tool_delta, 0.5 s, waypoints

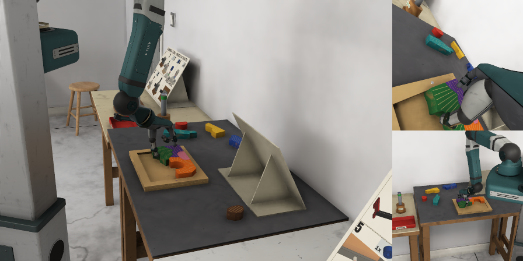R -81 514 1154, 21 98 3, 68 -17 71, 45, tips 15 5 124, 15 88 125, 6 43 74. Base. Camera 557, 2 36 93, 100 -4 0

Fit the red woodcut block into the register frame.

R501497499500500501499t500500500i500501500m500500500 B500500501
